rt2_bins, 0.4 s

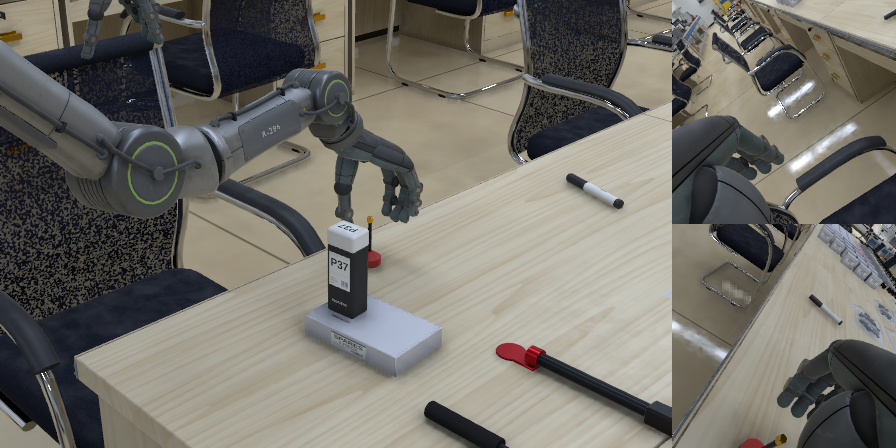R 826 -237 82, 0 0 -100, 100 -8 0, 64, tips 18 15 148, 25 97 149, 4 97 149, -15 97 145, -33 99 130. L 729 266 266, 0 0 -100, -100 0 0, 114, tips 18 13 147, 25 -124 148, 5 -124 149, -15 -125 145, -33 -123 122. Camera -167 -1217 745, 62 66 -44, 73 -69 0

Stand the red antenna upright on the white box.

0 127 128 92 128 128 128 141 128 131 128 128 126 128 128 124 128 128 125 128 128 126 128 128 128 128 128 128 128 0 128 128 128 128 128 128 128 128 128 128 128 128 128 128 128
